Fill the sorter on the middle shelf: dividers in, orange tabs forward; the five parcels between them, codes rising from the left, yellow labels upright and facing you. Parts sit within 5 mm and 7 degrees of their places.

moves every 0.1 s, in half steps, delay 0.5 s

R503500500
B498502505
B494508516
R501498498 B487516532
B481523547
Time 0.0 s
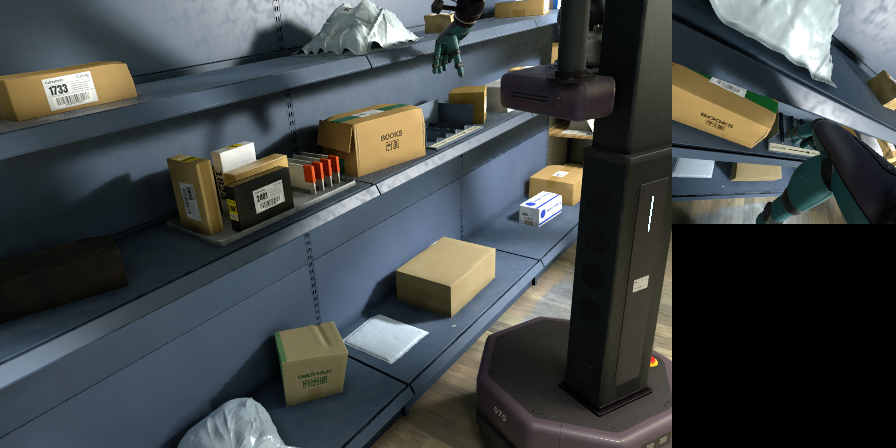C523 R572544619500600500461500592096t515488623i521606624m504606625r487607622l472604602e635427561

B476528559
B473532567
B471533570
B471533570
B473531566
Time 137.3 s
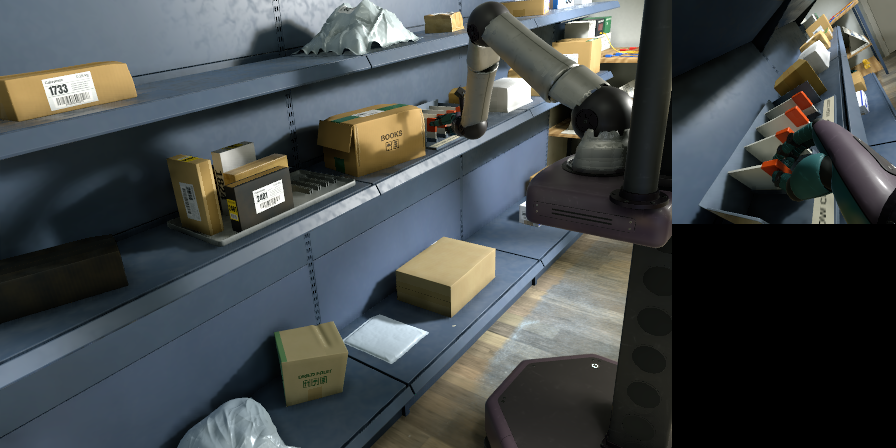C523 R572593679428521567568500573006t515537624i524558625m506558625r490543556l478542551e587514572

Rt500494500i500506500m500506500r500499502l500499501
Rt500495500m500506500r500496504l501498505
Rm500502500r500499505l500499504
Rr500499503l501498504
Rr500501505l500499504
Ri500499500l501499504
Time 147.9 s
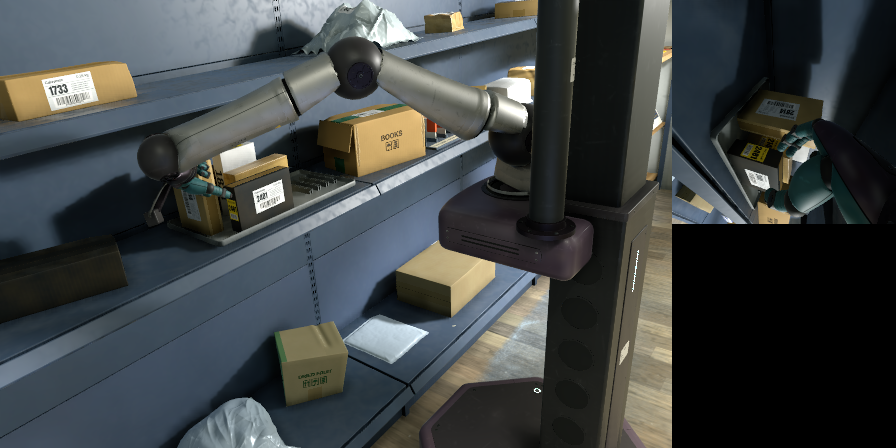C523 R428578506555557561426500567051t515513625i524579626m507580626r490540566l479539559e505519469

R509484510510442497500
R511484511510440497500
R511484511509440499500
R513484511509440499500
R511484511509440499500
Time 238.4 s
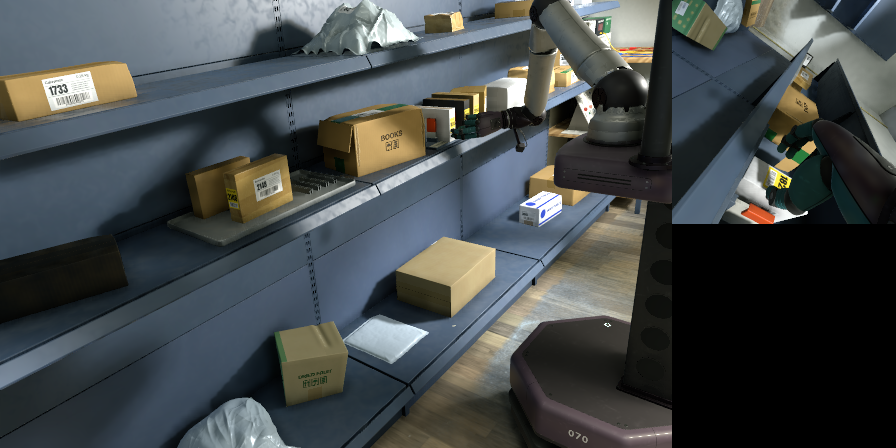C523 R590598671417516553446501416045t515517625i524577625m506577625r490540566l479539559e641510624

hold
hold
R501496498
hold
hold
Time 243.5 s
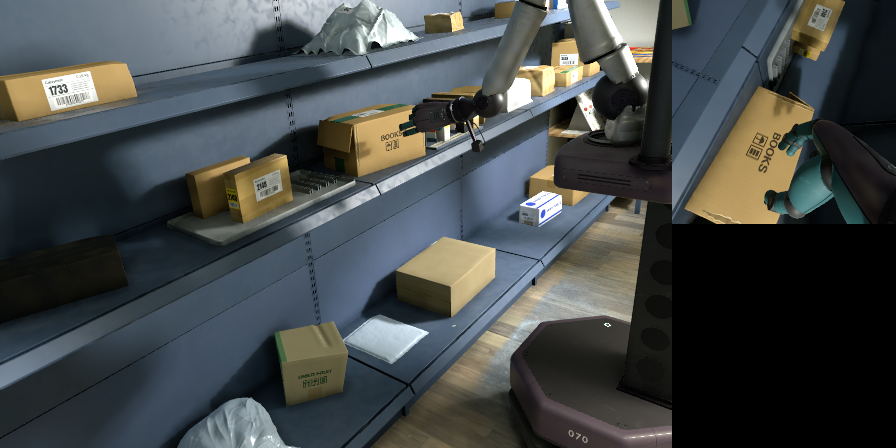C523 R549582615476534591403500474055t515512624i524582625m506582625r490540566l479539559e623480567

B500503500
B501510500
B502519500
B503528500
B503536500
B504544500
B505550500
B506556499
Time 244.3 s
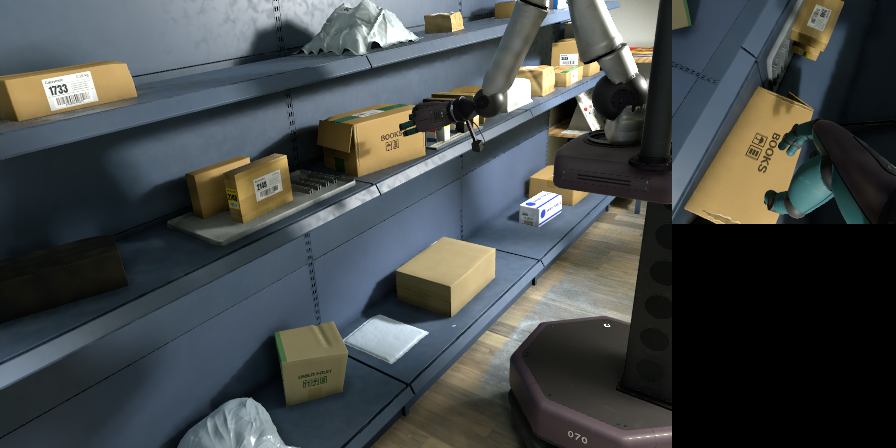C523 R547581614476534591403500474055t515512624i524582625m506582625r490540566l479539559e620480564

B506560499
B506565500
B506568500
B507570500
B507571500
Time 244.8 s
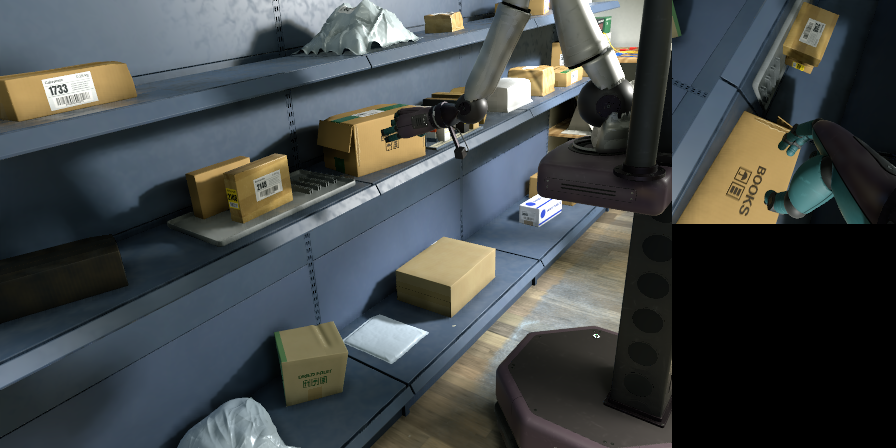C523 R530581599476534591403500474055t515512624i524582625m506582625r490540566l479539559e602480548

B507571500
B507570499
B506567499
B506564500
B506560500
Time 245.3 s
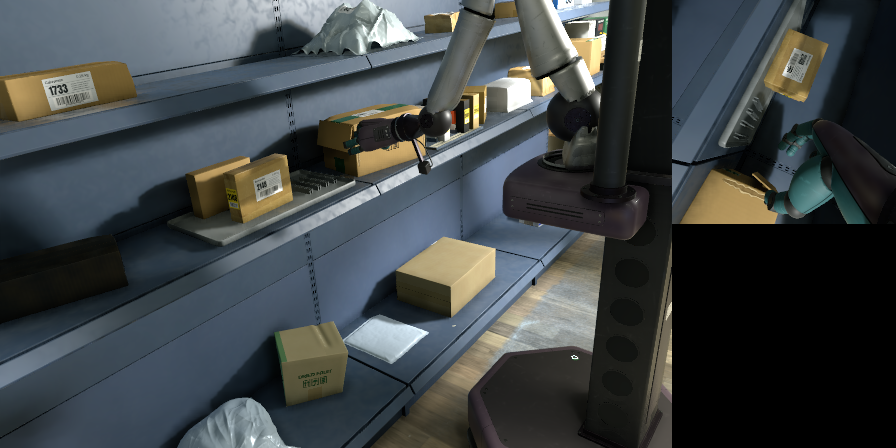C523 R503581575476534591403500474055t515512624i524582625m506582625r490540566l479539559e574480524

B506555500
B505548500
B504541500
B503534499
B502526499
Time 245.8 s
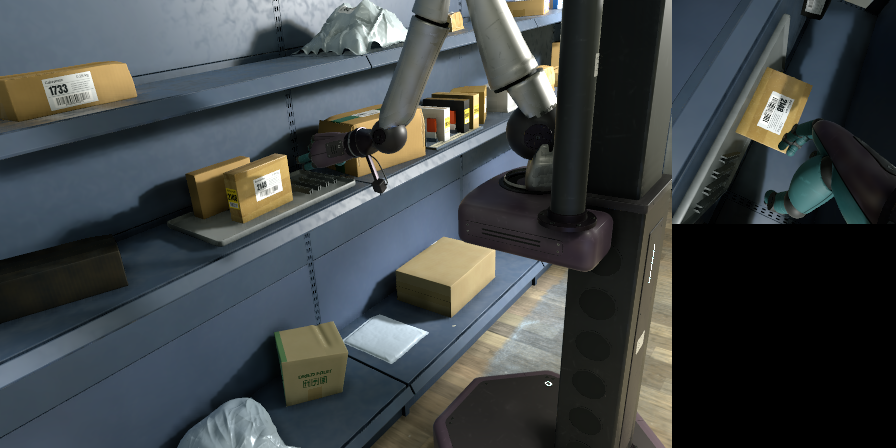C523 R476581551476534591403500475055t515512624i524582625m506582625r490540566l479539559e548480500

B501518500
B501509501
hold
hold
hold
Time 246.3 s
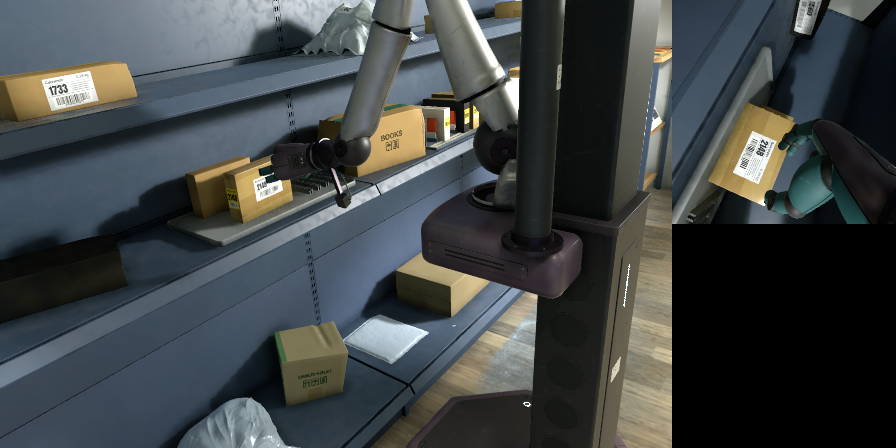C523 R459581536476534591403500475055t515512624i524582625m506582625r490540566l479539559e532480487

hold
hold
hold
hold
R491496496502508501500
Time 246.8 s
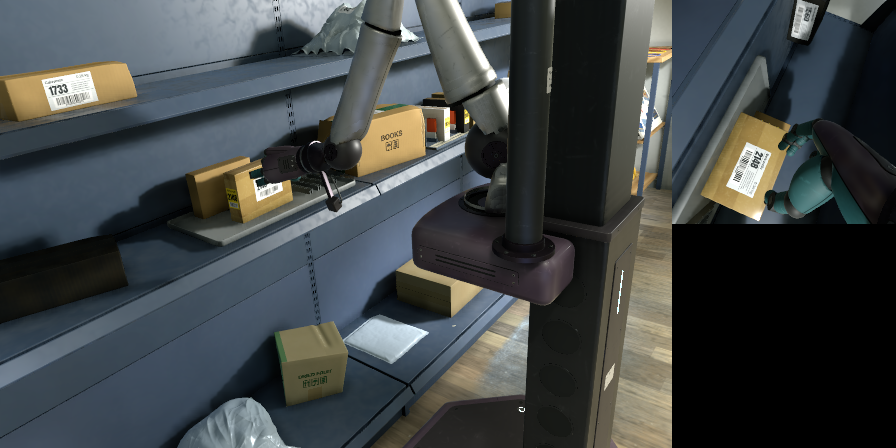C523 R457581534476534591403500475055t515512624i524582625m506582625r490540566l479539559e530480485

R478492491502518501500
R457488484504532502500
R442486478504542502500
R429484473504552500500
R423484473504558500500
R418490477504562500500
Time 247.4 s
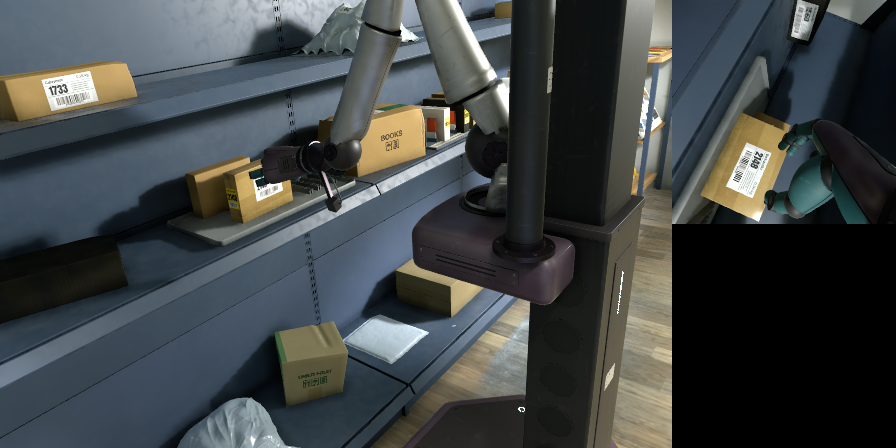C523 R456581534478534592403500476055t515512624i524582625m506582625r490540566l479539559e529481484

R415496487504562500500
R413500497505562498500
R410504504503562497500
R415504508503558497500
R423504509503552499500
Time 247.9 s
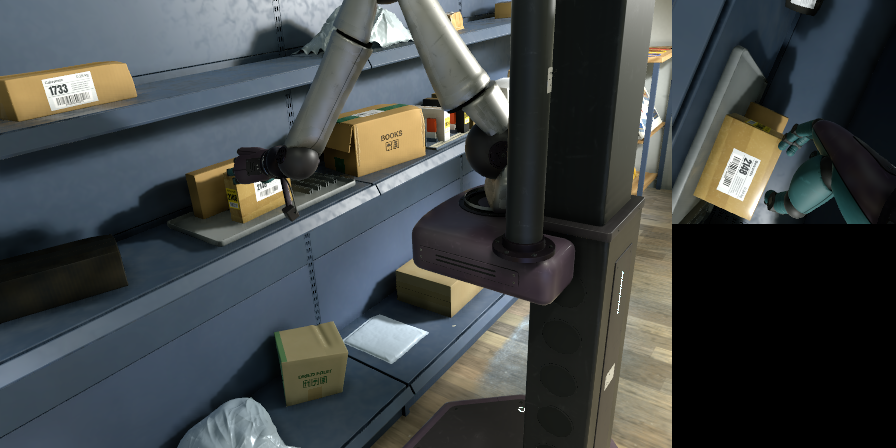C523 R443578530508530595400499508055t515512624i524582625m506582625r490540566l479539559e516487477

R439502507503542499500
R456500506502530501500
R474498505502518501500
hold
hold
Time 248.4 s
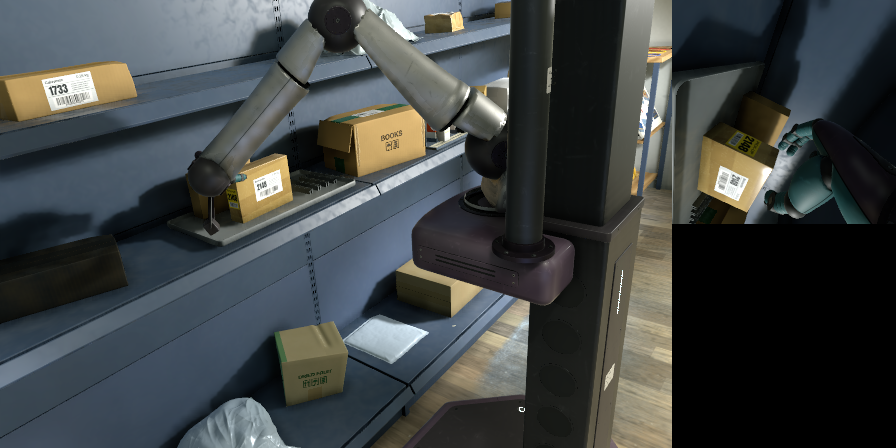C523 R427578530547527584413500549055t515512624i524582625m506582625r490540566l479539559e495508475

R502498501500500500500
hold
hold
R515502515
R526508530
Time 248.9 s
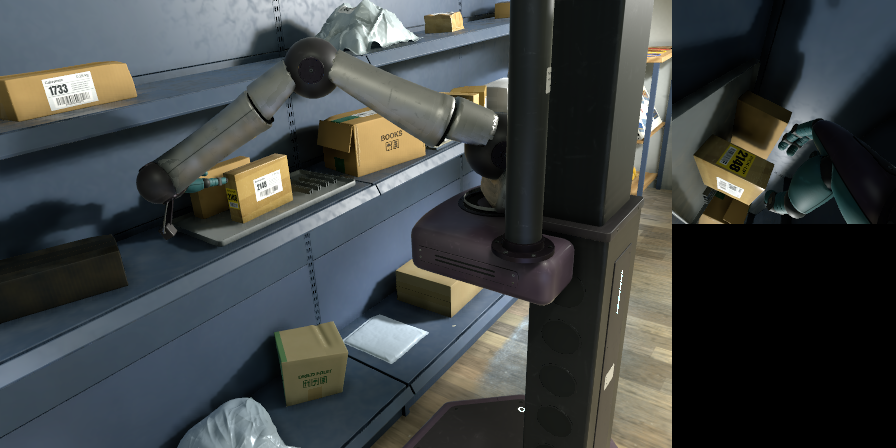C523 R420579531561526575423500563055t515512624i524582625m506582625r490540566l479539559e488519475

R538512544
R542514550
R546514551
R545516553
R544516550
R541514547
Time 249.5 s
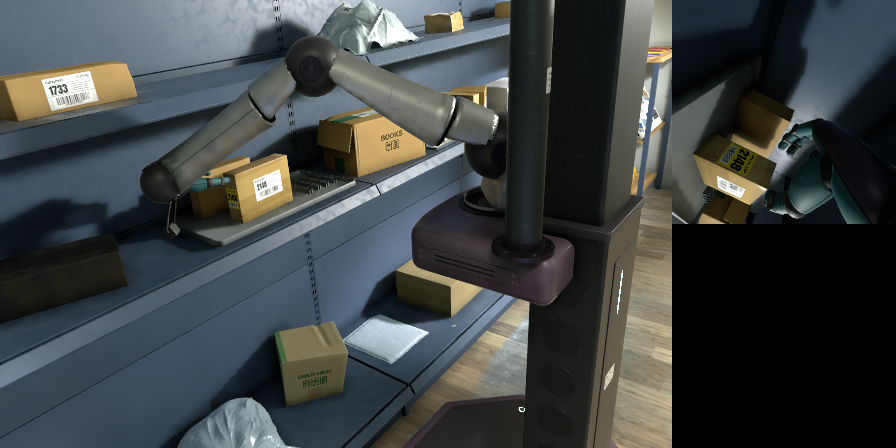C523 R423580534561526575423500563055t515512624i524582625m506582625r490540566l479539559e489517477

R538514544
R532512537
R522506524
hold
hold
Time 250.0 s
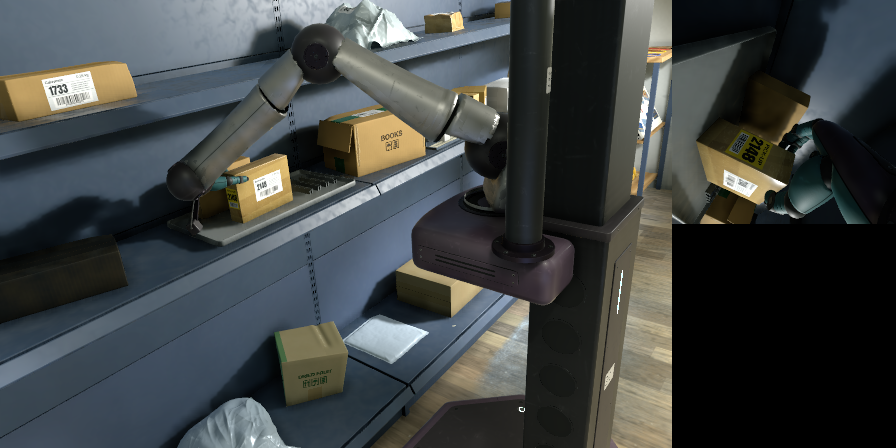C523 R431583544561526575423500563055t515512624i524582625m506582625r490540566l479539559e492513482

hold
hold
Rt500505500i500495500m500495500
hold
Rt500505500i500495500m500495500
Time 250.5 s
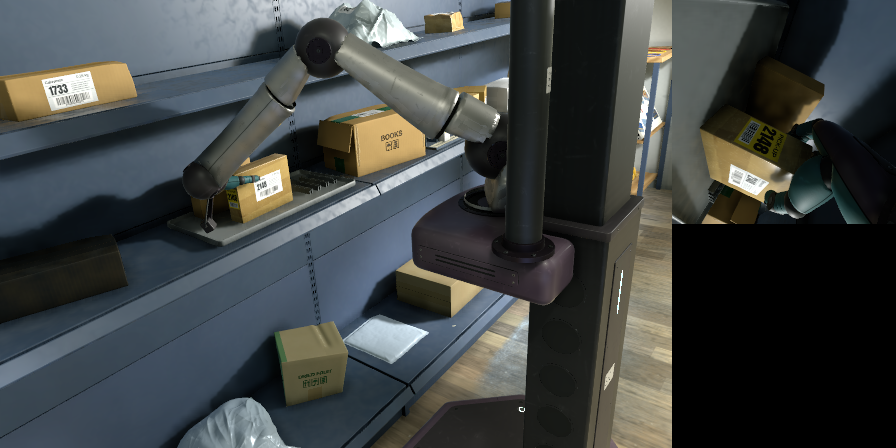C523 R435585549561526575423500563055t515512624i524582625m506582625r490540566l479539559e493511484

Rt500504500i500495500m500495500
Rt500504500i500495500m500495500
Rt500504500i500499500m500498500
Rt500500499i500499500
Rt501514498i499493499m500493498r500501499l500500499
Rt502527493i498485497m500485495r500500497l501500497
Rt504537488i498480495m499480493
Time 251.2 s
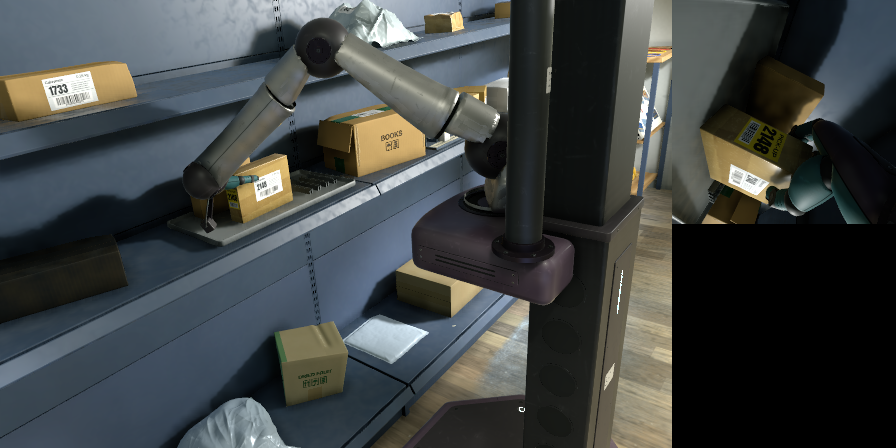C523 R435585549561526575423500563043t515517624i524576625m506576626r490540566l479539559e493511484

Rr500500497
Rt504537487i498479495m499480493r500500497l501500498
Rl500500498
Rr500500497l500500498
Rr500500497l500500498
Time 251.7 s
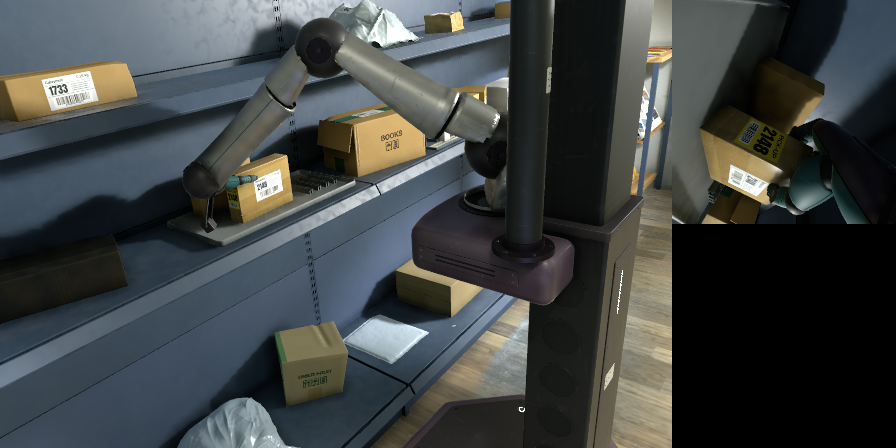C523 R435585549561526575423500563038t515521624i523574625m506574625r490540563l479539557e493511484

hold
Rr500501498l500501498
hold
hold
Rr499501499l500501499
hold
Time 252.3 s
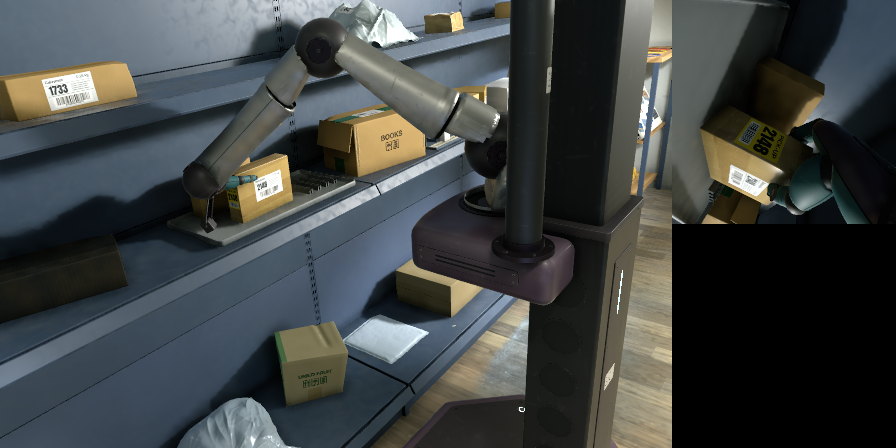C523 R435585549561526575423500563038t515521624i523573626m506573625r491540558l479540553e493511484

hold
Rr500501499l500501499
hold
hold
R503498499
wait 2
R501494498507500494500
R503492499513500488500
R503486499519500486500
R508482497519500486500t502537486r500501499
R516474492
R526466485
R542464483503496499500
R559466483500490500500
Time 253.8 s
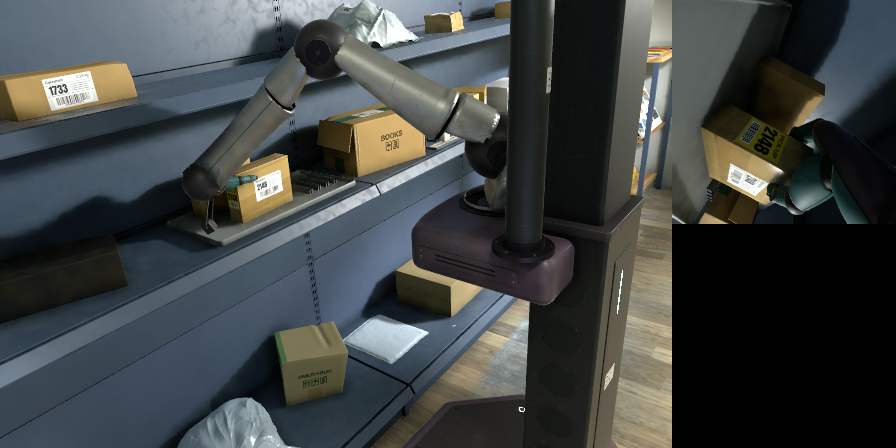C523 R435584549562521576423500563038t516520624i523573626m506573625r490542556l478542551e492513483

R585472483499484502500
R610474480497478501500
R629478475497474501500t500537487e591406479
R641484471497472501500
R647490469497472501500
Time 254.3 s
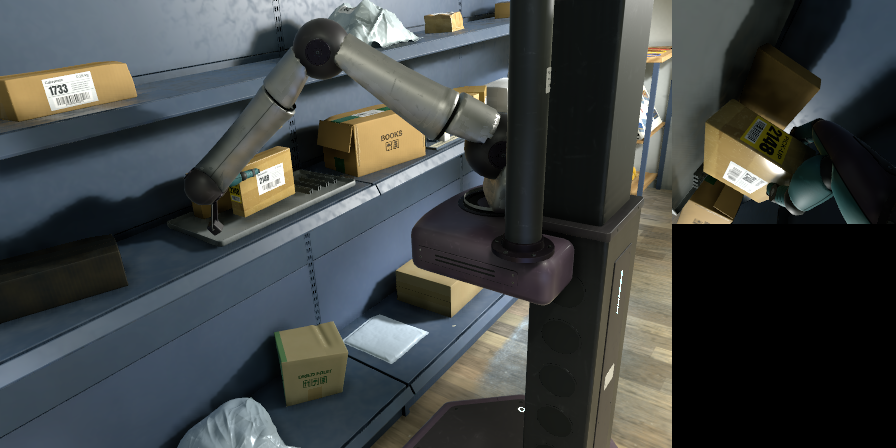C523 R439579547562513577422500562038t516521624i523573626m506573626r490543556l478542551e495508480

R648494470496472500500
R644496475496472500500
R635498477496472500500
R609502482497478501500
R583504487497482501500
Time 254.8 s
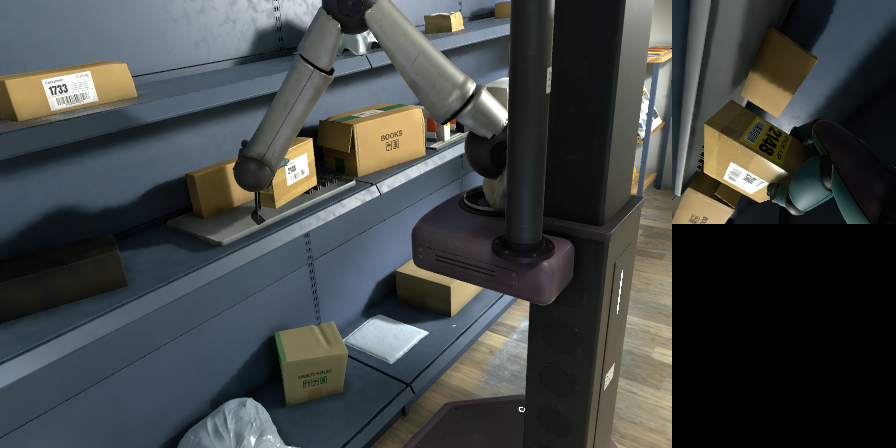C523 R461575542548515587412500548038t515521624i523573626m506573626r490543556l478542551e513489477

R549504492
R526500495
hold
R504498500
hold
